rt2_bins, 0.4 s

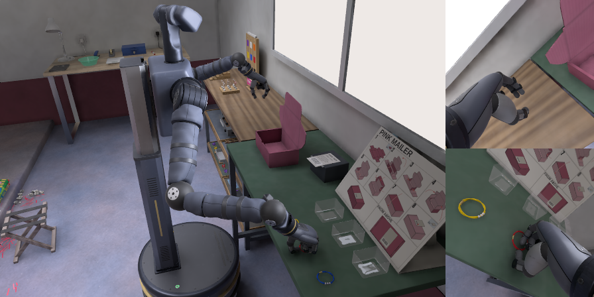R 331 -617 775, 1 0 -100, 100 -1 1, 4, tips 17 33 106, 18 62 107, 6 43 74, -10 40 66, -21 39 60. L 495 290 971, 0 0 -100, -99 16 0, 29, tips 15 -24 124, 23 -69 125, 7 -69 125, -10 -40 66, -22 -39 59. Base. Camera -57 -1360 1601, 18 86 -47, 97 -23 -6

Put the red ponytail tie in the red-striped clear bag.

0 128 128 128 128 128 128 254 128 131 128 128 126 129 128 128 128 128 128 128 128 128 128 128 128 128 128 128 128 177 128 128 128 128 128 128 128 128 128 128 128 128 128 128 128 128 128 128
